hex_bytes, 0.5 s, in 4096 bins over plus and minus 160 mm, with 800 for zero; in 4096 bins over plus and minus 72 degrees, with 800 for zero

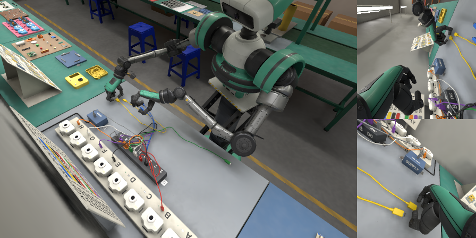R -325 790 848, 2 100 0, -70 1 -72, 13, tips 17 27 106, 17 67 108, 7 43 74, -10 41 66, -22 39 60. L -160 634 614, -64 63 -44, 75 37 -55, 10, tips 17 -29 106, 18 -65 107, 6 -43 74, -10 -40 66, -22 -39 60. Base. Camera 796, 4 74 67, 100 -6 0

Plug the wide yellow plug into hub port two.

7FC7F7898800800800DCC800800800800800800800800800800800800800800800800800800800800800E44800800800800800800800800800800800800800800800800800800
